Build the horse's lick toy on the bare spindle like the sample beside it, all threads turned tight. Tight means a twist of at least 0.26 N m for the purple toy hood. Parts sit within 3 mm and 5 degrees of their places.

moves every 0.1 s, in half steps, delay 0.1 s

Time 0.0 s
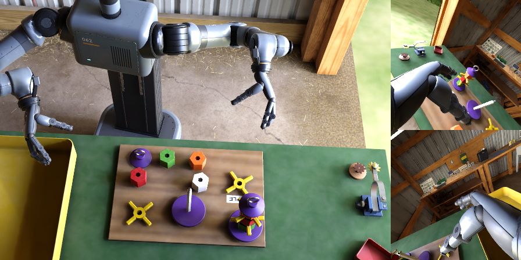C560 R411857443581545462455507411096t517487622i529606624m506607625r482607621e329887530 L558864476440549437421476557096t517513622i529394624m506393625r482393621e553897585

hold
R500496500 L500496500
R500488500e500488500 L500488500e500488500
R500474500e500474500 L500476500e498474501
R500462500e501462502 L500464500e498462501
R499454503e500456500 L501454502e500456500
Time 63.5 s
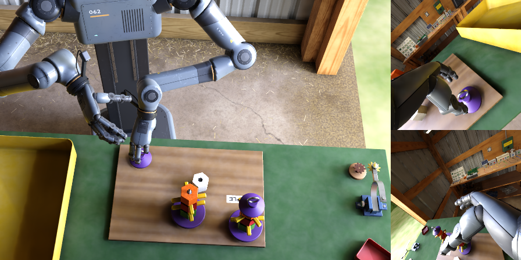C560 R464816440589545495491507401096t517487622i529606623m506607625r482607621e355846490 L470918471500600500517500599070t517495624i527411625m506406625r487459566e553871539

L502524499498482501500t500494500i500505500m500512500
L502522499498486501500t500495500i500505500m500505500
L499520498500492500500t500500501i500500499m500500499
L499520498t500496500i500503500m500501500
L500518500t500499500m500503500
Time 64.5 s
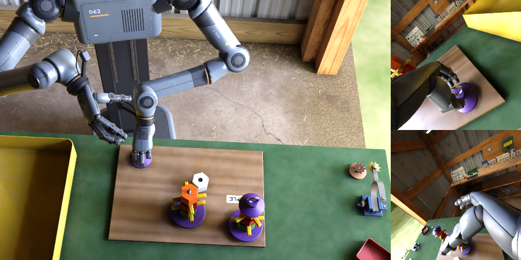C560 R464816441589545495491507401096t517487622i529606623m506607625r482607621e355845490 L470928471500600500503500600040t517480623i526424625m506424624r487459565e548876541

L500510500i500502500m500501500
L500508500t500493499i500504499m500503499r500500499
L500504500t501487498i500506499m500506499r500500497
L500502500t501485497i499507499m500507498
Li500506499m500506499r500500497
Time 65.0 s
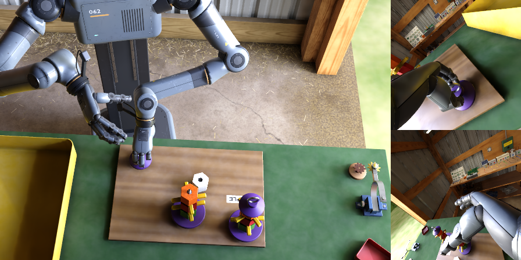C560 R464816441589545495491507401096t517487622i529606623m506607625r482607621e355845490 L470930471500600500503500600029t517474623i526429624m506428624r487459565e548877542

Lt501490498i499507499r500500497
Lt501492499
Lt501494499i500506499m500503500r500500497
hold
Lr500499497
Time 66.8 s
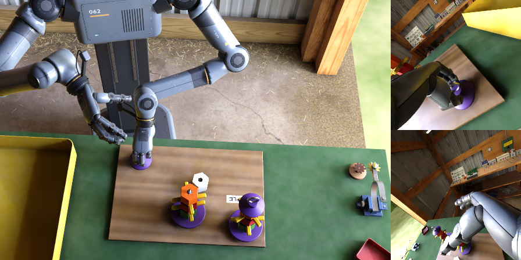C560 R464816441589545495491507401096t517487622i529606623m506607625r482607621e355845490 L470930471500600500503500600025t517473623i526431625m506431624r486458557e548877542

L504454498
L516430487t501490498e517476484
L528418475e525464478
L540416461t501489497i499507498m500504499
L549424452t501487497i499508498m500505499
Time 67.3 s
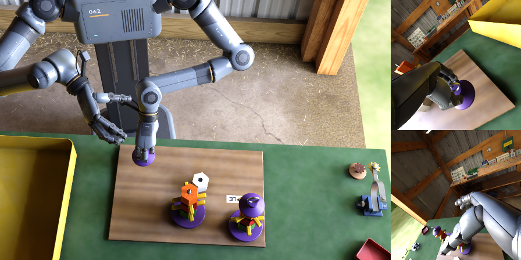C560 R464816441589545495491507401096t517487622i529606623m506607625r482607621e355845490 L474915467500600500502500600025t517473623i526431625m506431624r486458557e551872539

L554430448500502500500
L556432447t502486496i499509498m500506498
L557434447
L559436446499500498500e524452485
L557436447
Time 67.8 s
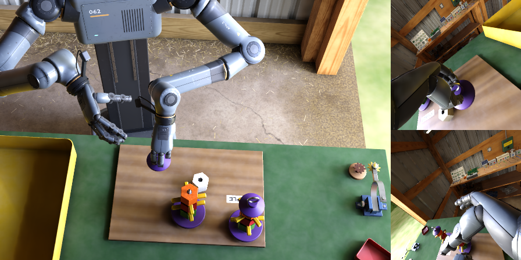C560 R464816441589545495491507401096t517487622i529606623m506607625r482607621e355845490 L489896452499600500503500600024t517472623i526431625m506432624r486458557e558861535

L557436447500502500500
L559438446500502500500
L564442442
L567454438
L570466435
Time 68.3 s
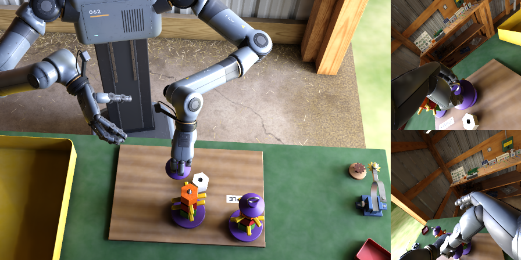C560 R464816441589545495491507401096t517487622i529606623m506607625r482607621e355846490 L506880437500600500504500600024t517472623i526431625m506432624r486458557e562850531

L573482431
L571494432499502498500
L558502444
L544506457
L523506477
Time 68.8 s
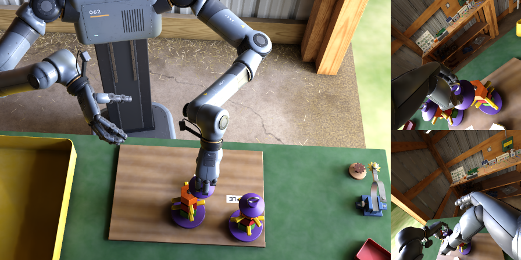C560 R464816440589545495491507401096t517487622i529606623m506607625r482607621e355846490 L524877420500600500505500600024t517472623i526431625m506432624r486458557e561845526

hold
L501500502
hold
hold
hold
hold
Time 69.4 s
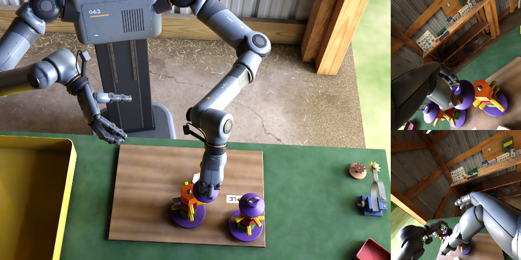C560 R464816440589545495491507401096t517487622i529606623m506607625r482607621e355846490 L526877419500600500505500600024t517472623i526431625m506432624r486458557e560845525

R503500503505500496500
R510500509512498488500e503504501
R518502512522496481500e504506500
R524502516532496473500e504508500
R530502518544496466500e506512499 L500500500
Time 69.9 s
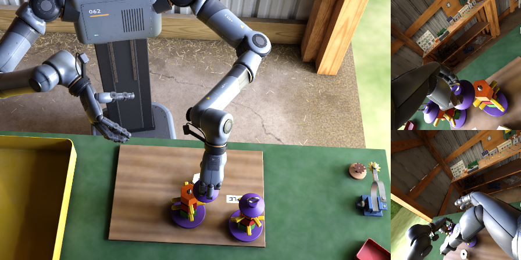C560 R467815442594535502494520402096t517487622i529606623m506607625r482607621e355846490 L526877419500600500505500600024t517472623i526431625m506432624r486458557e560845525

R532498519554496459500e506512499
R534496518564496452500e509516500
R532492514575496448500e512520502
R529490507588498446500e513522501
R525490498600500443500e514522503
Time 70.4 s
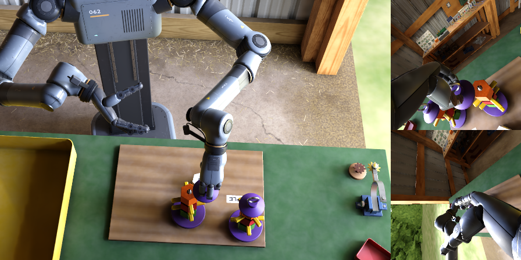C560 R476813447598488512517570430096t517487622i529606623m506607625r482607621e358850490 L526877419500600500505500600024t517472623i526431625m506432624r486458557e560845525

R521494484610502441500e515524504
R515500469621502443500e515526504
R511510456628502444500e517526504
R508524442636504443500e518528505
R505542432644506444500e518530507
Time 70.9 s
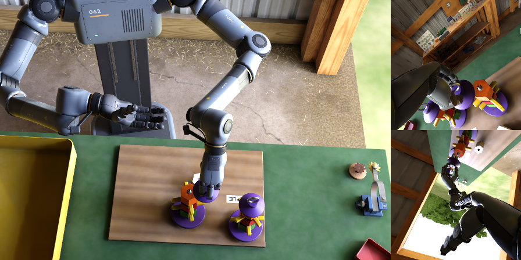C560 R480811437577446466562575522096t517487622i529606623m506607625r482607621e362856490 L526877419500600500505500600024t517472623i526431625m506432624r486458557e560845525

R503562427647506447500e519530509
R502584425651506447500e519528509
R503604427651508447500e519528509
R504620433650512448500
R504632444648514449500
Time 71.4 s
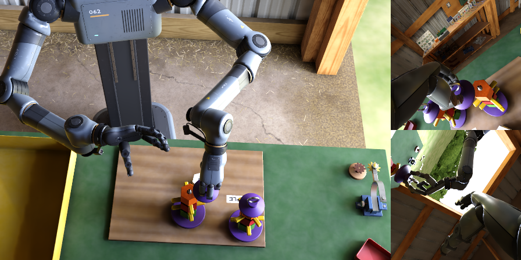C560 R480835415557504418578467552096t517487622i529606623m506607625r482607621e367864492 L526877419500600500505500600024t517472623i526431625m506432624r486458557e560845525

R502640455640518452500
R502650469637522453500
R501650482628524457500
R501646493618528461500
R499638503609530465500e516518513
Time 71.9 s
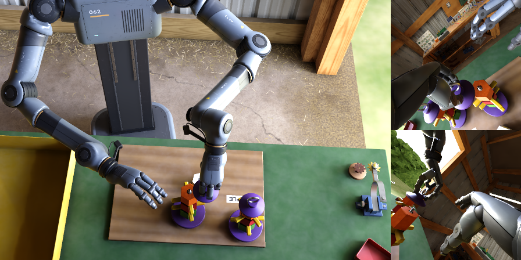C560 R481877407562566457550425457096t517487622i529606623m506607625r482607621e372870495 L526877419500600500505500600024t517472623i526431625m506432624r486458557e560845525

R497630512598530470500e513514510
R496620517589530474500e512514508
R495606519576530480500e510514509
R494590522565528485500e509510507
R494574522552524488500e508508508
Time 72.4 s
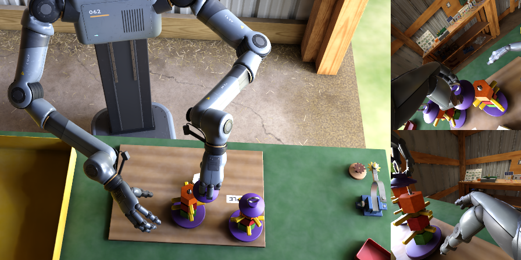C560 R480910412574568497515480403096t517487622i529606623m506607625r482607621e376875498 L526877418500600500505500600024t517472623i526431625m506432624r486458557e560845525

R495558519541518493500e507506506
R495540513529512496500e505504502
R497522508516508497500e503502501
R500508504
hold
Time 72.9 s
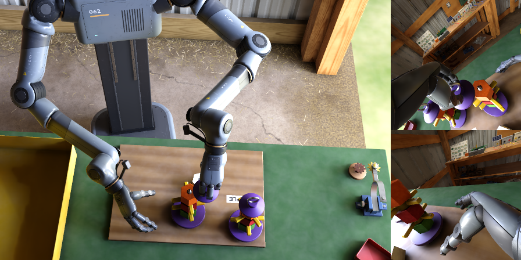C560 R479922416578562506501508400096t517487622i529606623m506607625r482607621e377876499 L526877419500600500505500600024t517472623i526431625m506432624r486458557e560845525

R500500500500500500500
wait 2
Rm500495500r500499500
Rm500471496r502482501
Rm500447478r504452490
Ri500499500m500447461r505438462
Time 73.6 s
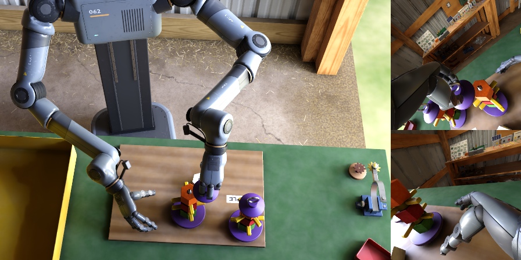C560 R479922416578562506501508400096t517487622i529606623m506598624r482602622e378876499 L526877419500600500505500600024t517472623i526431625m506432624r486458557e560845525

Rm500467456r503455450
hold
Rr500497480
Rm500499496r500500492
R503498501t500502501i499494502r500500495
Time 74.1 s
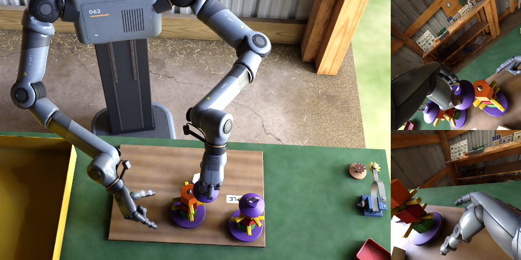C560 R479922416578562506501508400071t517487622i529605624m506544576r487540571e378876499 L526877419500600500505500600024t517472623i526431625m506432624r486458557e560845525

R515494504t500507502i499490502
R529490507t500511502i499491501
R548490510
R559492511i500497500
R554502509t500503500i500497500
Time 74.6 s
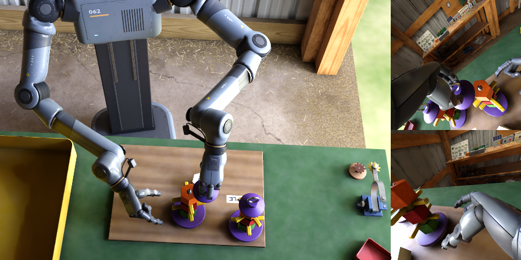C560 R485921417578562506501508400056t517497624i528595625m506544575r487540567e382877499 L526877419500600500505500600024t517472623i526431625m506432624r486458557e560845525

R538510507t500501500
R519510505t500510501i499488501m500500498r500500498
Rt499500500i500499500m500501500r500499500
Rt500508500i500492500m500500499r500500499
Rt500497499i501506499m500500501r500500501 L498498501
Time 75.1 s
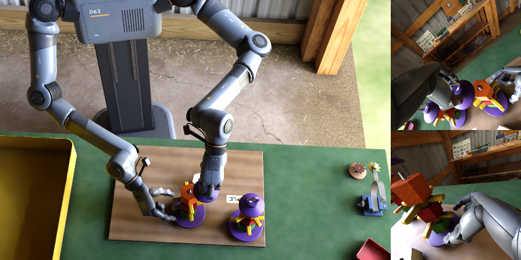C560 R494922419578562506501508400045t517504625i527586626m506544574r487540566e390879500 L526877419500600500505500600024t517472623i526431625m506432624r486458557e560845525

R500500500
R518512496
R536524493
R540528496
R533524501
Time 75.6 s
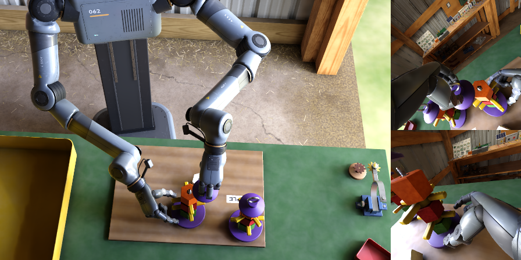C560 R498925418578562506501508400050t517501624i528592625m506544575r487540566e395879500 L525877419500600500505500600024t517472623i526431625m506432624r486458557e560845525

R523518503
R514512503
R507510501
R504512500 Lt503487497m500506498
R504514500
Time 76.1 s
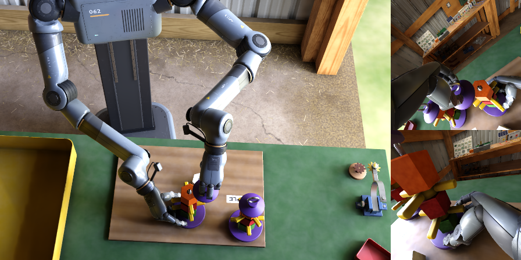C560 R503930418578562506501508400050t517501624i528592625m506544575r487540566e403880501 L526877419500600500505500600024t517472623i526431625m506432624r486458557e560845525

R503518501t498500500
R503518501501500502500
Rt496501500 L503502497501500502500
R500518500502500504500
Rt495501500
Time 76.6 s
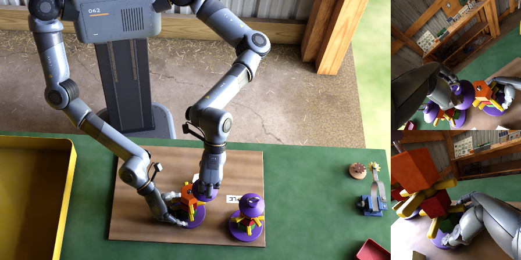C560 R504930418579561506502508400052t520500624i528593625m506544575r487540566e404879501 L525877419500600500505500600024t518473623i526431625m506432624r486458557e560845525

Rt494501500i500499501 L501502497
L482498499
Rt493501499 L460496502500498500500t500486496
Rt494501500 L449502503
R500518500t497506500i500495500m500500499r500500499 L451510502
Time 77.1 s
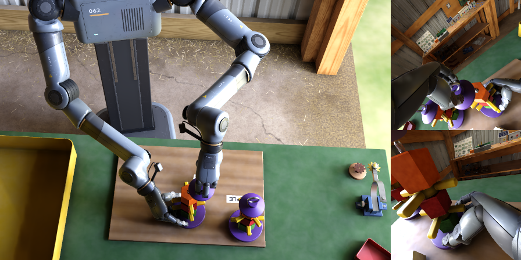C560 R504930418579561506502508400052t519500624i528592625m506544575r487540566e404879501 L521876420500600500504500600024t518473623i526431625m506432624r486458557e559845524

Rt498512501i499489500m500500497r500500497 L470516500
Rt498516500i499485500 L490520498e499502498
Rt498514500i499487500m500500497r500500497 L501522497
Rt497507500i500493500m500500497r500500497 L504518498
Rt497500500i500499500m500500497 L501518497
